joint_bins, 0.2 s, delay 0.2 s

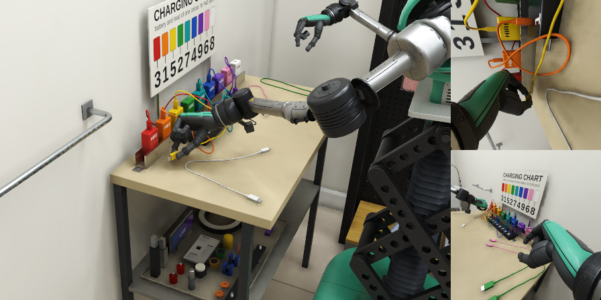R joints 8 30 21 95 90 -82 -36, 461 -303 163, 6 62 -78, 79 45 42, 12, tips 15 28 124, 15 66 126, 7 43 74, -10 40 66, -21 39 60. L joints 52 49 -76 87 -2 -59 35, 596 346 42, 27 71 -65, -95 32 -4, 0, tips 15 -36 124, 16 -55 126, 7 -44 67, -10 -41 59, -21 -40 53. Torso joints 309. Base. Camera 20 1405 744, 33 -80 -50, -91 -40 4

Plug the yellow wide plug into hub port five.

128 128 128 128 128 128 128 32 128 128 128 128 128 128 128 128 128 128 128 128 128 128 128 128 128 129 130 129 125 127 0 128 128 128 128 128 128 128 128 128 128 128 128 128 128 128 128 128 128 128
